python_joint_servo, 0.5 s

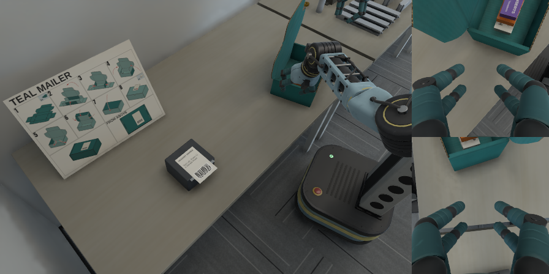R joints -31 61 8 121 69 -62 36, 367 -306 918, 24 33 -91, 94 -30 14, 42, tips 19 -30 131, 19 28 131, -19 29 131, -19 -29 131. L joints 27 66 -57 123 55 -55 75, 406 189 918, 28 -31 -91, -90 -40 -14, 46, tips 19 31 131, 19 -31 131, -19 -31 131, -19 31 131. Torso joints 810. Base. Camera 295 946 1619, 30 -50 -81, -86 -51 -1
right.servo_j([-0.537, 1.067, 0.143, 2.118, 1.206, -1.085, 0.622])
right.gripper.move(0.042)
right.move_thumb(0.019, -0.030, 0.131)
right.move_index(0.019, 0.028, 0.131)
right.move_middle(-0.019, 0.029, 0.131)
right.move_ring(-0.019, -0.029, 0.131)
left.servo_j([0.465, 1.158, -0.989, 2.140, 0.961, -0.964, 1.311])
left.gripper.move(0.046)
left.move_thumb(0.019, 0.031, 0.131)
left.move_index(0.019, -0.031, 0.131)
left.move_middle(-0.019, -0.031, 0.131)
left.move_ring(-0.019, 0.031, 0.131)
torso.move(0.810)
base.move(0.000, 0.000, 0.000)

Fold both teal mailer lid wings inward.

right.servo_j([-0.015, 1.077, -0.252, 2.060, 1.319, -1.233, 0.005])
right.gripper.move(0.044)
right.move_index(0.019, 0.031, 0.131)
right.move_middle(-0.019, 0.030, 0.131)
right.move_ring(-0.019, -0.030, 0.132)
left.servo_j([0.563, 1.226, -1.010, 2.185, 1.221, -0.962, 0.477])
left.gripper.move(0.044)
left.move_thumb(0.019, 0.030, 0.131)
left.move_index(0.019, -0.030, 0.131)
left.move_middle(-0.019, -0.030, 0.131)
